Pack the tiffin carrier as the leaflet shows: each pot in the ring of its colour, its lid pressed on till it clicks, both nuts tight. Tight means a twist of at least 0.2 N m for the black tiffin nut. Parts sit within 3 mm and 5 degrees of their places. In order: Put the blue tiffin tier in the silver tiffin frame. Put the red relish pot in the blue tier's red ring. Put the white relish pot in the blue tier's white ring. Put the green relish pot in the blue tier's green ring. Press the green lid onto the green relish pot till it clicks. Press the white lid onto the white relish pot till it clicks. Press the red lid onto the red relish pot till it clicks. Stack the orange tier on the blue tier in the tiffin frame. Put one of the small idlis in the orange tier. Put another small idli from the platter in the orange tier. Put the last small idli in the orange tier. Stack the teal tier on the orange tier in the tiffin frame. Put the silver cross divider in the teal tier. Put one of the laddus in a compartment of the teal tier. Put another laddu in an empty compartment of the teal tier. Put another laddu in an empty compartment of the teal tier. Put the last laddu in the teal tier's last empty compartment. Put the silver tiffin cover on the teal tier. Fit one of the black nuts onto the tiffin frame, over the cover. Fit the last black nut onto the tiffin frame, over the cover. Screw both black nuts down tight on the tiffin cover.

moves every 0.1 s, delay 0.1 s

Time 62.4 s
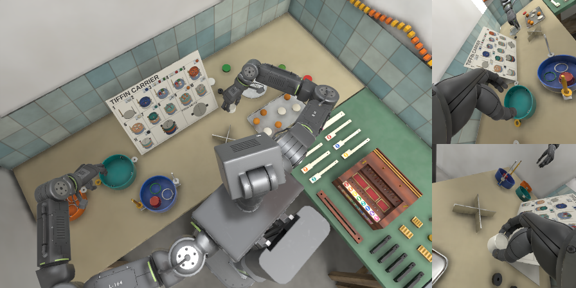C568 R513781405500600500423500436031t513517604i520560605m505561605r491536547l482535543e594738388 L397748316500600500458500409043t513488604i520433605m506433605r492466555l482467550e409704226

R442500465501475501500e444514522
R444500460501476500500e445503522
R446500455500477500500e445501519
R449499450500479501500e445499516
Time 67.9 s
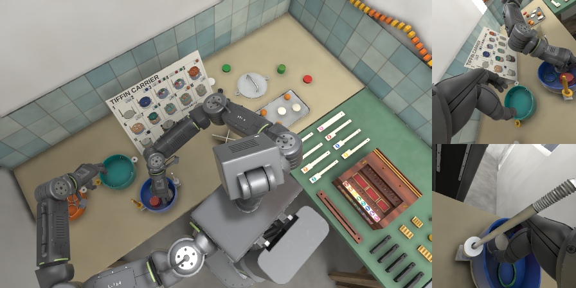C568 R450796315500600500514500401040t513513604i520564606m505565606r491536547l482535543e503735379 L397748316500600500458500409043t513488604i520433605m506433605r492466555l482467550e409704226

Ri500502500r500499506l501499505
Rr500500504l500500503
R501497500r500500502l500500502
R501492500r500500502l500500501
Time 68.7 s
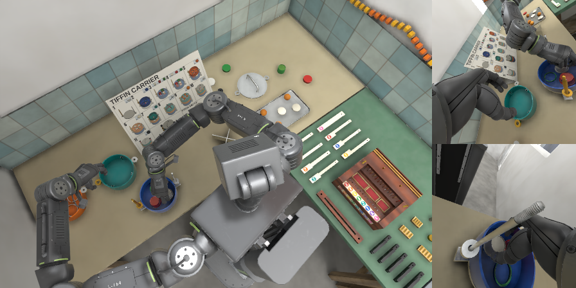C568 R450789315500600500514500401044t513511604i520567606m505567606r491534554l481534549e503731381 L397748316500600500458500409043t513488604i520433605m506433605r492466555l482467550e409704226

R503434501e498467509
R505431504500502500500r500499501l500499501e501464511
R510431510500505499500e507461515
R517434517500508499500e517454521
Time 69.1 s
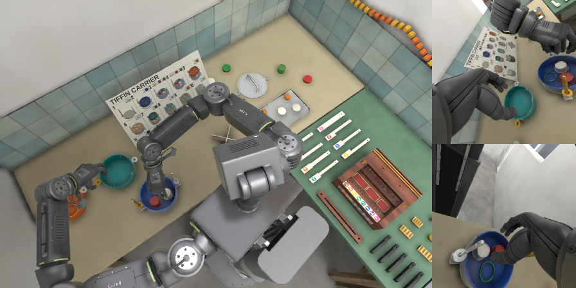C568 R450768316499600500512500401044t513511604i520567606m505567606r491534555l482533550e503720385 L397748316500600500458500409043t513488604i520433605m506433605r492466555l482467550e409704226

R524441526499512499500e531455528 Le499500502
R531449535499516500500e544462532
R538461543499520500500e558474535
R542473548500522500500e568482534
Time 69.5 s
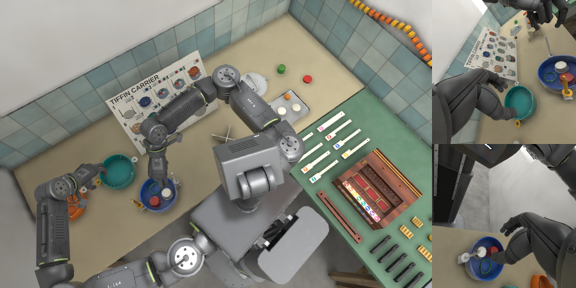C568 R457749324499600500498500400044t513511604i520567606m505567606r491534556l482533550e516707395 L397748316500600500458500409043t513488604i520433605m506433605r492466555l482467550e409704226

R545483551500524499500
R545492552500524499500
R546497553500524499500
R546499553500525499500
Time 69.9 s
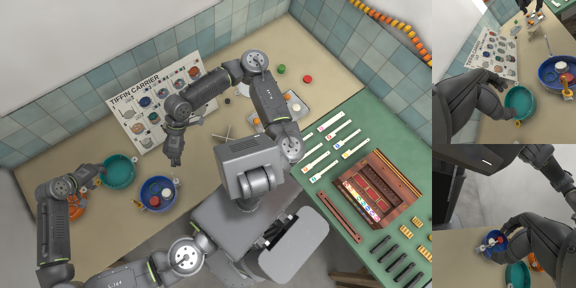C568 R471744341499600500472500404044t513511604i520567606m505567606r491534556l482533550e541704404 L397748316500600500458500409043t513488604i520433605m506433605r492466555l482467550e409704226

R546500553500525499500
R546500553500525499500
R546500553500525499500
R545500552500525499500
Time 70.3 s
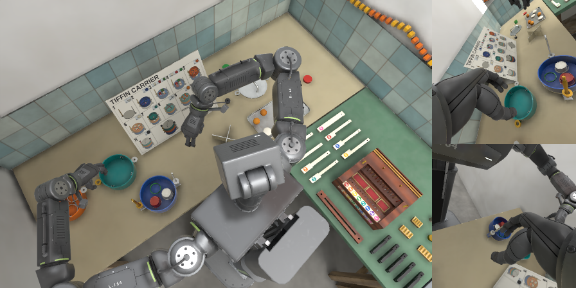C568 R486743358499600500447499415044t513511604i520567606m505567606r491533556l482533550e569706404 L398748316500600500458500409043t513488604i520433605m506433605r492466555l482467550e409704226

R545501552500525499500
R546501552500524499500
R546500553500524499500
R546500553500525499500
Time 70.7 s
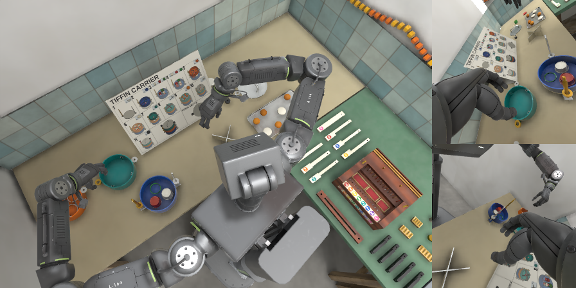C568 R500743375499600500426499433044t513511604i520567606m505567606r491533556l482533550e592708396 L398748316500600500458500409043t513488604i520433605m506433605r492466555l482467550e409704226

R546500553500525499500
R546500553501525499500
R546500553501525499500
R546500553501525499500
